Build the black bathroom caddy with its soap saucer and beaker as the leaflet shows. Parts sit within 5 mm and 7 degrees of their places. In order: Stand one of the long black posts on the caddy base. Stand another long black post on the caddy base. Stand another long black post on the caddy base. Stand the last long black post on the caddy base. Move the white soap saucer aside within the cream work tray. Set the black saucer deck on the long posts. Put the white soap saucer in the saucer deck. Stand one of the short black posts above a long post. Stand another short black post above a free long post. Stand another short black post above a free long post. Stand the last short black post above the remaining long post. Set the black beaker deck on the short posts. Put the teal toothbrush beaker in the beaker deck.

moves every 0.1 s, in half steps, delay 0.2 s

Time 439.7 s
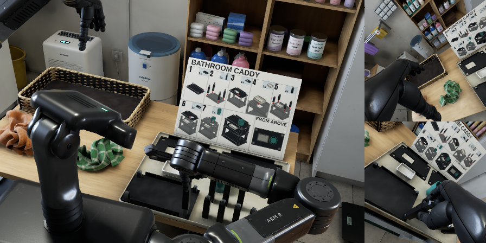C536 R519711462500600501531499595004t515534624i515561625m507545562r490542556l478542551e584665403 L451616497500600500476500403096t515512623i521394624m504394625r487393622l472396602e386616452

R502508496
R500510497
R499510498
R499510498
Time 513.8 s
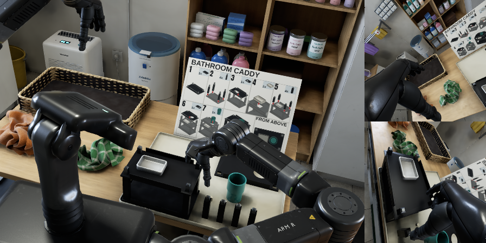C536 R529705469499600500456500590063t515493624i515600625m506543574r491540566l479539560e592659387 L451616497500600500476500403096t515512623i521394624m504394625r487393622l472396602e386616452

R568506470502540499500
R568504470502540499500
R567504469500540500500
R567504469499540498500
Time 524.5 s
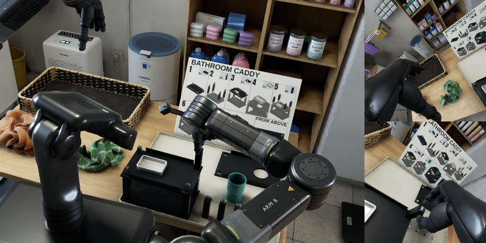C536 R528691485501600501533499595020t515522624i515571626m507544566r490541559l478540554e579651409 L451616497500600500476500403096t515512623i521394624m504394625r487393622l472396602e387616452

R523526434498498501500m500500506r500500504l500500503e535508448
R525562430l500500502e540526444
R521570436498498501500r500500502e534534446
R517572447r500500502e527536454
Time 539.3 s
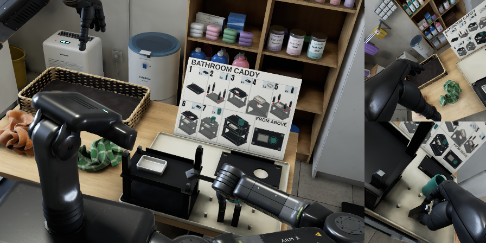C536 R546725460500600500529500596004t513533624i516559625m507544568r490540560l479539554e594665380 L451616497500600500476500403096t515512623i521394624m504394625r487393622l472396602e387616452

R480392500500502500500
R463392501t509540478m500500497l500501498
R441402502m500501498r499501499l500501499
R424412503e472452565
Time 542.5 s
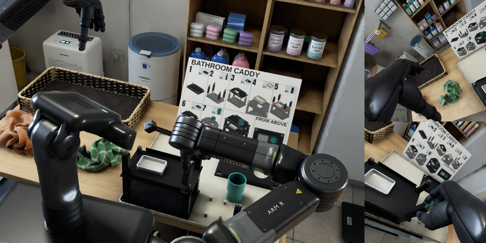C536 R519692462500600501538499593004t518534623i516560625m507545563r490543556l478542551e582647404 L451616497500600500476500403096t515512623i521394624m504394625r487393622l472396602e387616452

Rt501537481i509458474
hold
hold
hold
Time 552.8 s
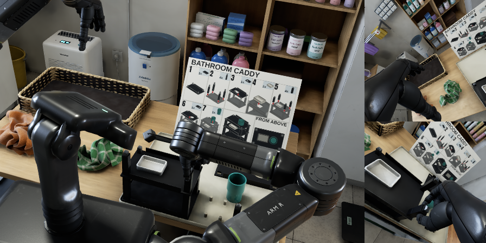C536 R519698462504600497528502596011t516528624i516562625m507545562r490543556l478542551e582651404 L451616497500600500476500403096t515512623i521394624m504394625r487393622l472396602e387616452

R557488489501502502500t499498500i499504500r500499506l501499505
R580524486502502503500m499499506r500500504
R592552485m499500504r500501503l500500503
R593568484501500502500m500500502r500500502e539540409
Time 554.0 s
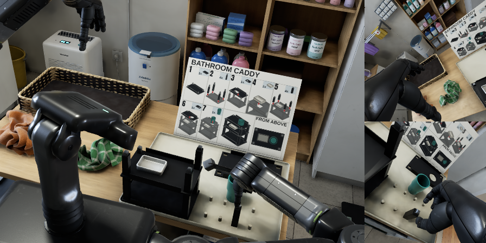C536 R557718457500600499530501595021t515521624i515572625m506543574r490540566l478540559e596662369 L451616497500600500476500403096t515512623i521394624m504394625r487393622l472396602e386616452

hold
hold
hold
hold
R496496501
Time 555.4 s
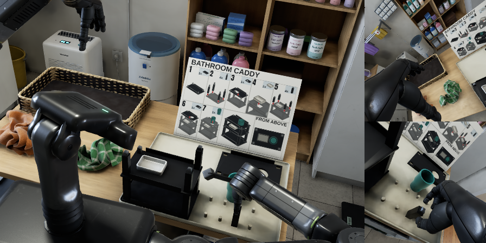C536 R557726457500600500530500595021t515521624i515572625m506543574r490540566l478540559e595665370 L451616497500600500476500403096t515512623i521394624m504394625r487393622l472396602e386616452

hold
hold
R497498500
Rt500505500i500495500
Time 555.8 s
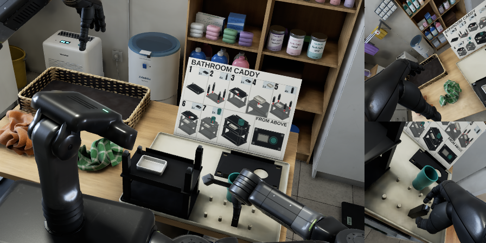C536 R557728457500600500530500595021t515521624i515572625m506543574r490540566l478540559e595666370 L451616497500600500476500403096t515512623i521394624m504394625r487393622l472396602e386616452

hold
Rt500505500i500495500
Rt500504500i500495500
Rt500504500i500495500
Rt500504500i501495500
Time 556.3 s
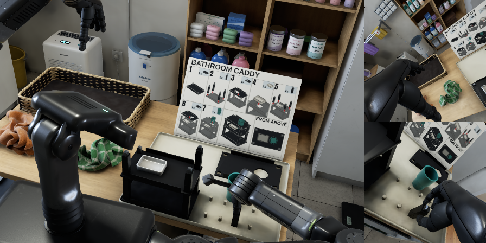C536 R557728457500600500530500595013t515527624i515567626m506543574r490540566l478540559e595666370 L451616497500600500476500403096t515512623i521394624m504394625r487393622l472396602e386616452

Rt500504500i501494500
Rt500504500i501495500
Rt500502499i500497499
Rt501509497i501491497m500500498r500500498l501500499
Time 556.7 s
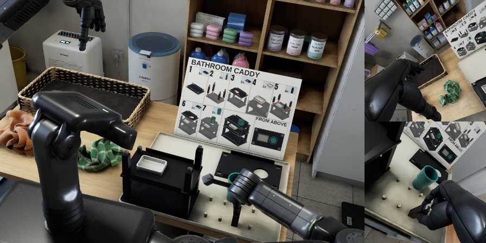C536 R557728457500600500530500595007t515530625i516562626m506543574r490540566l478540559e595666370 L451616497500600500476500403096t515512623i521394624m504394625r487393622l472396602e386616452

Rt501516495i502485495m500500497r500500497l501500497
Rt501517494i502484494m500500497r500500497
Rt501517495i502484494m500500497r500500497l501500498
Rm500500497r500500497l500500498
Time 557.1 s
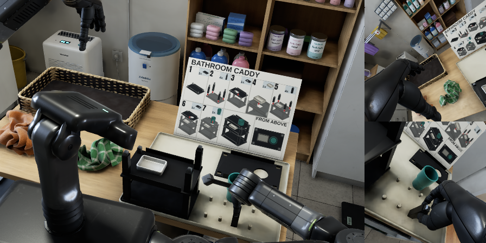C536 R557728457500600500530500595005t515532624i515560625m506544572r490540563l479540557e595666370 L451616497500600500476500403096t515512623i521394624m504394625r487393622l472396602e386616452

R499484498t502517495i503484494m500500497r500500497l500500498
R499464498m500500497r500500497l500500498
R497436500
R497412500m500500497r500501498l500501498
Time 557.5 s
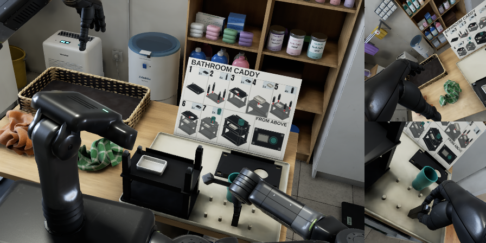C536 R557725457500600500530500595005t515532624i516560625m506544568r490540559l479540554e595665370 L451616497500600500476500403096t515512623i521394624m504394625r487393622l472396602e386616452

R496394501e500468500
R488390504m500500497r500501498l500501498e499464511
R473394514
R456404524
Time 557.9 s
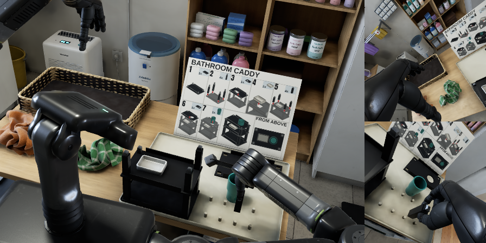C536 R556706458500600501530499595005t515532624i516560625m506544565r491541557l478541552e595659370 L451616497500600500476500403096t515512623i521394624m504394625r487393622l472396602e386616452

R437422536m500501498r499502499l500501499
R421442545
R411464551500502500500e463468602
R405480553e454466601
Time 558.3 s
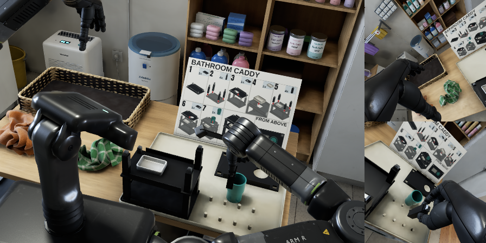C536 R547691463500600500530500595006t515532624i516560625m507545563r490542556l478542551e594654379 L451616497500600500476500403096t515512623i521394624m504394625r487393622l472396602e387616452

R402490553
R402494553
R405492553
R405492553
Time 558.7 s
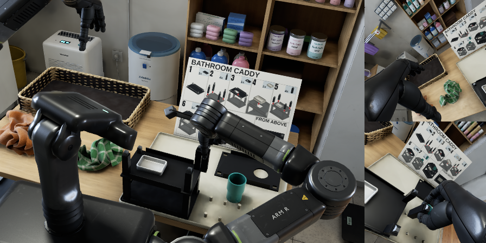C536 R526688476500600500531500595006t515532624i516560625m507545562r490543556l478542551e581647404 L451616497500600500476500403096t515512623i521394624m504394625r487393622l472396602e387616452

R405494553502502499500
R405494553e416484575
R406494555e414486566
R408492554e410486560
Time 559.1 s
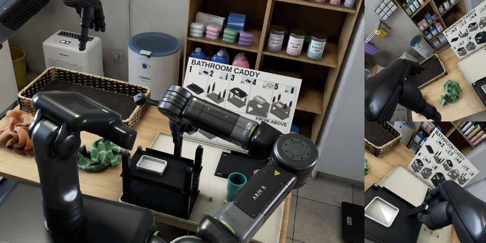C536 R506687487501600500532500595006t515532624i516560625m507545562r490543556l478542551e565645421 L451616497500600500476500403096t515512623i521394624m504394625r487393622l472396602e387616452

R408494551
R409494550501502502500
R428506541
R457520523
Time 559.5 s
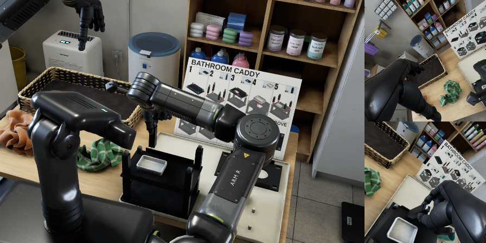C536 R487686498501600500532500595006t515532624i516560625m507545562r490543556l478542551e547643433 L451616497500600500476500403096t515512623i521394624m504394625r487393622l472396602e386616452

R482524509
R498514501
hold
hold
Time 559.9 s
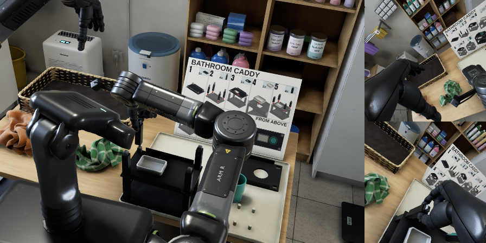C536 R481690502500600500533500595006t515532624i516560625m507545562r490543556l478542551e540646436 L451616497500600500476500403096t515512623i521394624m504394625r487393622l472396602e387616452

hold
hold
hold
R502498496
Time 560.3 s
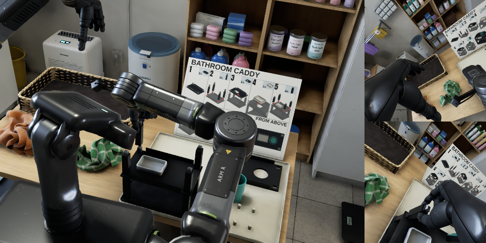C536 R481690502500600500532500595006t515532624i516560625m507545562r490543556l478542551e541646436 L451616497500600500476500403096t515512623i521394624m504394625r487393622l472396602e386616452

R504498495
hold
Rt503517495
R503496498
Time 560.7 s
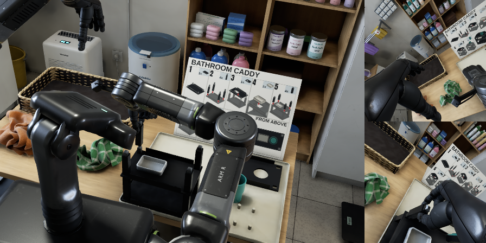C536 R481690502500600500532500595006t515532624i516560625m507545562r490543556l478542551e541646436 L451616497500600500476500403096t515512623i521394624m504394625r487393622l472396602e386616452

hold
hold
R500502497502500499500
R499508496503502498500
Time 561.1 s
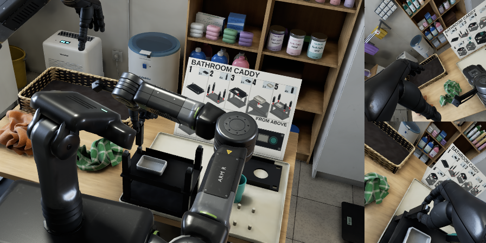C536 R482690502500600500532500595006t516532624i516560625m507545562r490543556l478542551e541646436 L451616497500600500476500403096t515512623i521394624m504394625r487393622l472396602e386616452

R501510494502502496500
R502510496
R500510497
R500510497
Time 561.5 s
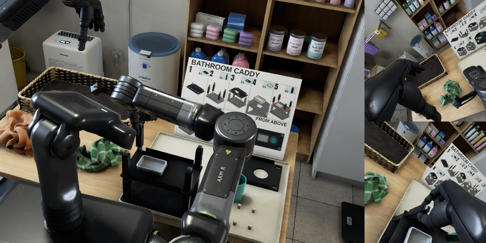C536 R482692502502600501533498594006t516532624i516560625m507545562r490543556l478542551e541646436 L451616497500600500476500403096t515512623i521394624m504394625r487393622l472396602e386616452

R500510497
R502510496
R503510498
R502508499
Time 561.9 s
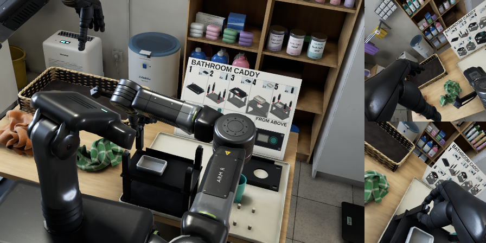C536 R482695501502600501533498594006t516532624i516560625m507545562r490543556l478542551e541648436 L451616497500600500476500403096t515512623i521394624m504394625r487393622l472396602e386616452

R500508497e498500501
R500510497e498500501
R500510497
R500510497
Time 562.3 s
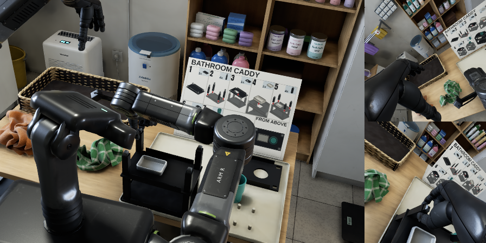C536 R482697501502600501533498594006t516532624i516560625m507545562r490543556l478542551e541648436 L451616497500600500476500403096t515512623i521394624m504394625r487393622l472396602e386616452

R500508497
hold
hold
R503500498t501511497i501489497
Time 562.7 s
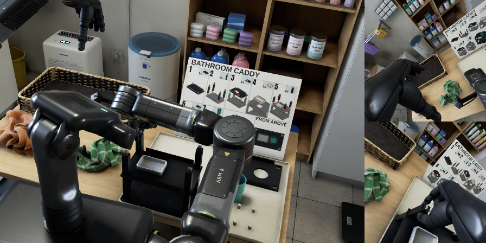C536 R481699501502600501533498594006t516532624i516560625m507545562r490543556l478542551e541649436 L451616497500600500476500403096t515512623i521394624m504394625r487393622l472396602e386616452

R503498498500502500500t500503499i500497499
Rt500499500i500501500
R500496497t500499500i500501500
Rt500498500i500501500
R500490497t500498500i500502500
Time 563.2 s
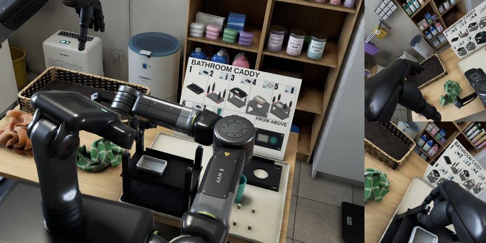C536 R482699501502600501534498594008t516530624i516562626m507545562r490543556l478542551e541649436 L451616497500600500476500403096t515512623i521394624m504394625r487393622l472396602e386616452

R502472496t500493500i500507500m500500502r500499502l500499501
R506452498t500493500i500509500m500499507r500497503l501497503
R532444498m500500507r500498506l500499504
R559454498500498500500m500500506r500499504l500499503
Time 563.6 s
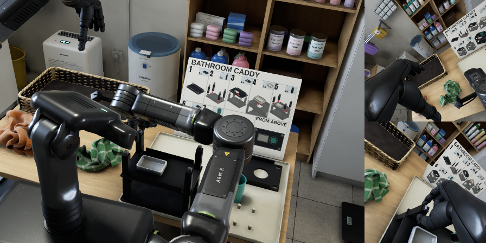C536 R482696501502600501534498594015t516526624i516567626m507545564r490542557l478541551e541647436 L451616497500600500476500403096t515512623i521394624m504394625r487393622l472396602e386616452

R589480497i499501500m500499505r500500503l501499505e570490466
R604504498500498503500m500499504r500500502
R612518497r500500502l501500504
R612520497r500500502l500500502
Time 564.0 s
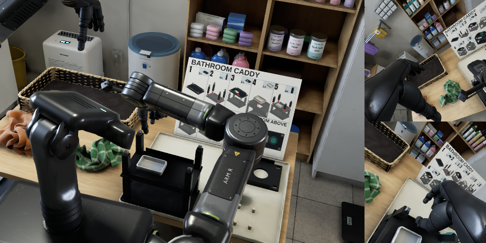C536 R494689502502600501533498594021t516522624i515572626m507544572r490540562l479539557e553645430 L450616497500600500476500403096t515512623i521394624m504394625r487393622l472396602e387616452

R610520499500498500500t499500500m500500501r500500502
R612520497r500500502e564516448
R609520497
R609518497500498500500
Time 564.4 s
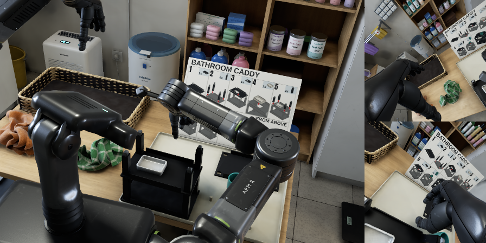C536 R517694502501600501532499595021t515522624i515572626m507543574r490540565l479539560e568650421 L451616497500600500476500403096t515512623i521394624m504394625r487393622l472396602e386616452

R610520499
R610520499
R607522498498500501500e535514458
R604528498e531512458
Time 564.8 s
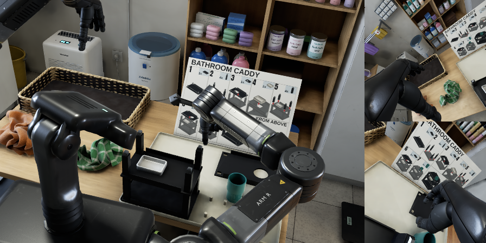C536 R540698501501600501531499595021t515522624i515572626m507543574r490540566l479539560e578654411 L451616497500600500476500403096t515512623i521394624m504394625r487393622l472396602e386616452

R594536498500498500500
R584548498
R564558498
R549566498
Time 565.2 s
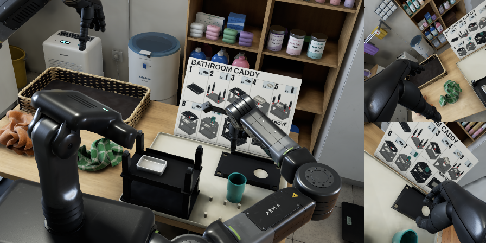C536 R561705501500600500530500595021t515522624i515572626m507543574r490540566l479539560e583658404 L451616497500600500476500403096t515512623i521394624m504394625r487393622l472396602e386616452

R532568498
R519568498
R509566498
R502564499e496522505
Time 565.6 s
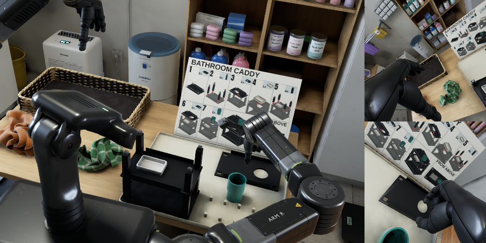C536 R570719501500600500530500595021t515522624i515572626m507543574r490540566l479539560e585664402 L451616497500600500476500403096t515512623i521394624m504394625r487393622l472396602e386616452

R499558498
R497546500
R499526498
hold
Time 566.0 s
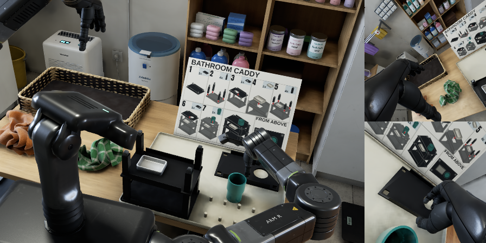C536 R571732501501600500530500595021t515522624i515572626m507543574r490540566l479539560e584669403 L451616497500600500476500403096t515512623i521394624m504394625r487393622l472396602e386616452

hold
hold
hold
hold
hold
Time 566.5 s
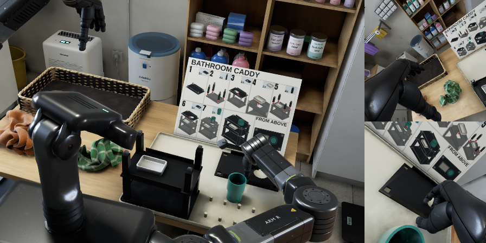C536 R571734501501600500530500595021t515522624i515572626m507543574r490540566l479539560e584670403 L451616497500600500476500403096t515512623i521394624m504394625r487393622l472396602e386616452

R494496499
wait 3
R497512500t500503500i500496500
R497524500500500503500t500505500i500493500
R497530500t500505500i500493500
